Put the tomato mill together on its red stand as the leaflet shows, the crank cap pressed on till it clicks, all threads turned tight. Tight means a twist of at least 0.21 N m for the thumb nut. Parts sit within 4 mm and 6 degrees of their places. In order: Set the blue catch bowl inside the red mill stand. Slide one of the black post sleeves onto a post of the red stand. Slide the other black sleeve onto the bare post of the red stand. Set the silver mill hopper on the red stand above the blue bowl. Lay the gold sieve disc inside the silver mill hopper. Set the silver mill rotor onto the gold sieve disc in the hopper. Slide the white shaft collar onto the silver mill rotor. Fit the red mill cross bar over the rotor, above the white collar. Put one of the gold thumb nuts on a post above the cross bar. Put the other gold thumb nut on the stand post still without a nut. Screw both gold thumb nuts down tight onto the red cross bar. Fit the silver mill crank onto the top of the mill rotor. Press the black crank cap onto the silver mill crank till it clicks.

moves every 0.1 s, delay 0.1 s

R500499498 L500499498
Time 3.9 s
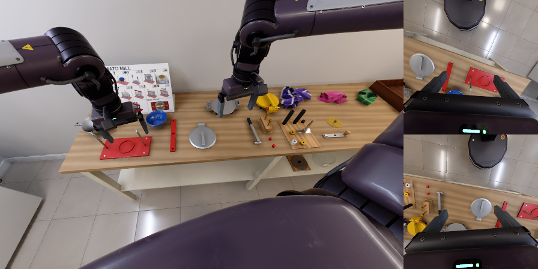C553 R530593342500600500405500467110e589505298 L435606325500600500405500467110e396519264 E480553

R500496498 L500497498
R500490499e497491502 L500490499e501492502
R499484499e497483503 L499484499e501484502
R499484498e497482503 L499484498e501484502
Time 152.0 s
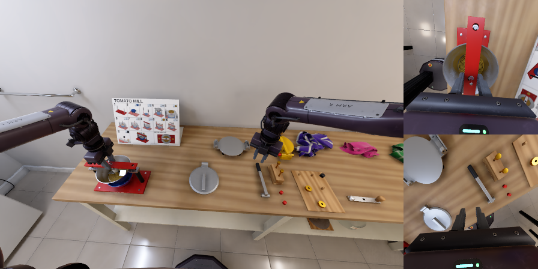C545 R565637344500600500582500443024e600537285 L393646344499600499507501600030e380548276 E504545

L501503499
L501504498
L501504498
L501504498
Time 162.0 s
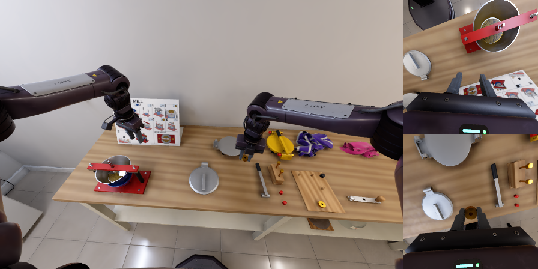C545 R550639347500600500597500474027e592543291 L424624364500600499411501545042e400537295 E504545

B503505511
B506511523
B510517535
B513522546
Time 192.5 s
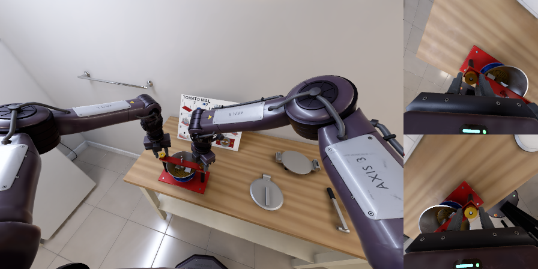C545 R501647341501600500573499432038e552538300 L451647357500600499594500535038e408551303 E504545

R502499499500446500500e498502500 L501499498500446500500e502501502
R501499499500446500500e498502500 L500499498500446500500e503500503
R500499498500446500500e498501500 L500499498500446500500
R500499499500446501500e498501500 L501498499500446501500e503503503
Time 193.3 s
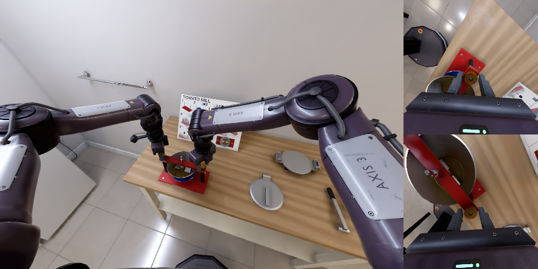C545 R501647342500600500562499578038e552538300 L451647357500600500458500591038e407551302 E504545

R501499498500446500500e497500500 L502498498500445500500e504500501
R500499498500446500500e498501500 L501498499500446500500e504501502
R500499498500446501500e498501500 L501499499500446500500e504500503
R501499499500446501500e499501500 L501499498500446500500
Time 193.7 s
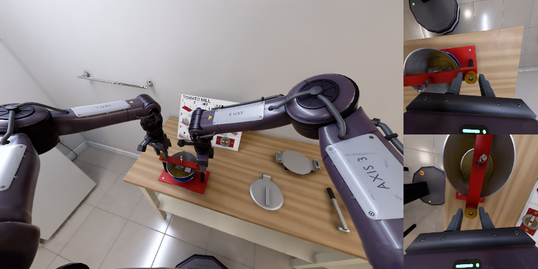C545 R501647341500600500485500599038e552537300 L451647357500600500404500530038e408551302 E504545

R502499499500446500500 L501498499500446500500
R501499498500449500500e490494498 L501499498500450500500
R501499498500469500500 L501499498500469500500
R501499498500489500500 L500499498500489500500
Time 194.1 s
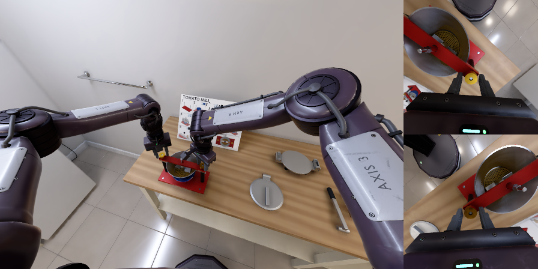C545 R501646341500600500426500567038e550534299 L451647357500600500407500463038e407554302 E504545

L501499499
hold
hold
hold
R501499499500503500485 L501499498500502500485
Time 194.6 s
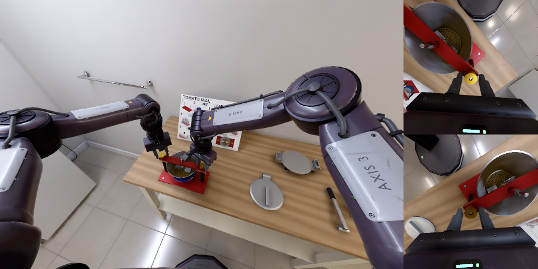C545 R501646341500600500425500566038e550534299 L451647357500600500407500462038e407554302 E504545

R501499499500507500500 L501499498500507500500
R501500498500518500500 L501499499500518500500
R501500498500531500500 L501499499500530501500e507493504
R501499499500542500500 L501499499500542501500
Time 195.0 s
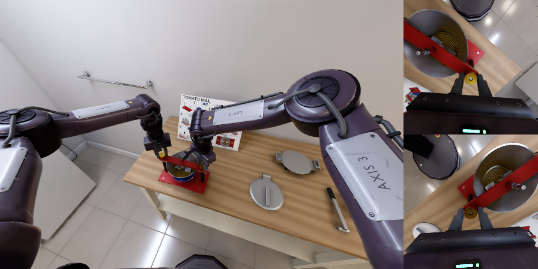C545 R501646341500600500446500584028e552536300 L451647357500600500401500488028e408553302 E504545

R501499499501550500500 L501499498500551500500
R502499499501553500500 L501499498500554500500e506490503
R502499499500554500494 L501499498500555500494
R502499499500554500500 L501499498500555500500
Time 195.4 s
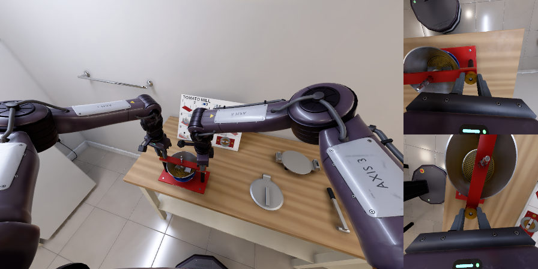C545 R501647341500600500521500598027e556544301 L451647357500600500422500563027e409549303 E504545

R502499499500554500500 L501499498500554500500e508490503
R502499498500554500500 L501499498500554500500
R502499498500554500500 L501499498500555500500
R502499498500554500500e498508500 L501499498500555500500
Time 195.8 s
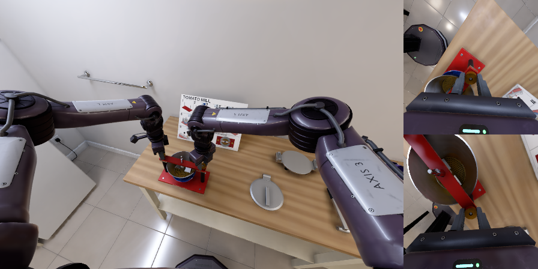C545 R501647342500600500586500551027e558550302 L451647357500600500494500600027e411544303 E504545

R502499498500554500500e496500500 L501499498500555500500e504500502
R502499497500554500500e497502500 L501499498500555500500
R502499497500554500500e496501500 L501499498500554500500e503502502
R501499497500554500500e495501500 L501499498500554500500
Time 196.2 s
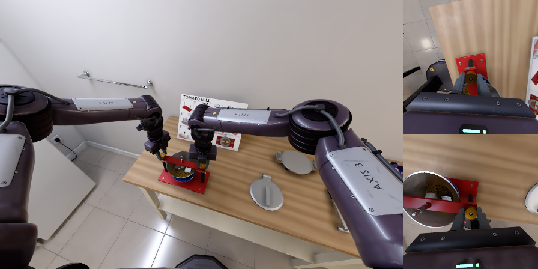C545 R501646342500600500596500471027e558550302 L451646357500600500570500571027e411542303 E504545

R501499497500554500500e496502500 L501499498500554500500e502504502
R501499497500554500500e496502500 L501499498500555500500
R501499497500554500500e496502500 L501499498500555500500e503504502
R501499497500554500500e497503500 L501499498500555500500
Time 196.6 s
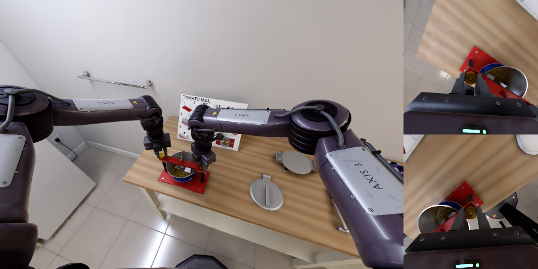C545 R501647341500600500544500410027e558550302 L451647357500600500600500496027e411543303 E504545

R500499498500554500500e496501500 L501499498500554500500e505501503
R500499498500554500500e496501500 L501499498500554500500e504504503
R500499498500554500500e496501500 L501499498500555500500
R500499498500554500500e497501500 L501499498500555500500e503504502
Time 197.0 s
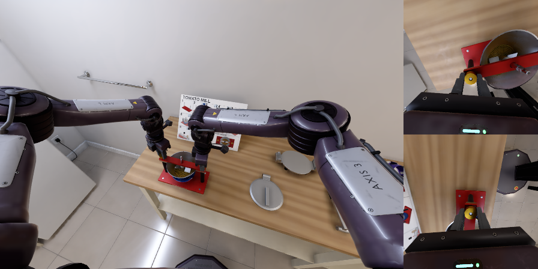C545 R501647341500600500464500407027e558550302 L451647357500600500565500424027e411542303 E504545

R500499498500554500500e499503501 L501499498500555500500
R500499499500554500500e497502500 L501499498500555500500e503502502
R500499499500554500500 L501499498500555500500
R500499499500554500500e500511501 L501499498500554500500
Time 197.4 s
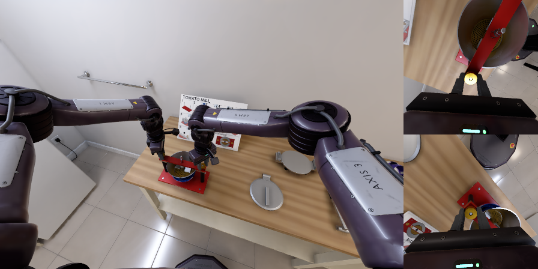C545 R501647341500600500407500463027e559552302 L451647357500600500487500401027e411542303 E504545

R500499499500550500500 L501499498500550501500
R501499499500531500500 L501499498500532500500
R501499500500511500500
hold
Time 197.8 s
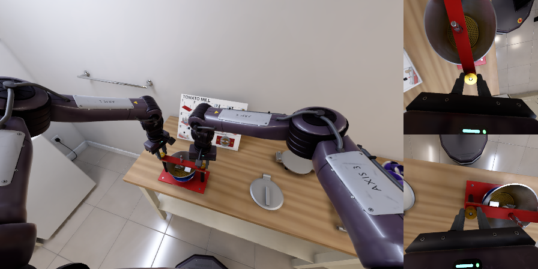C545 R501646341500600499401500510027e559554302 L451646357500600500442500419027e413538303 E504545

hold
R501499499
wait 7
R501499499500498500511 L501499498500498500511
R501499499501494500500 L500499498500494500500
R501499500501482500500 L500499499500482500500
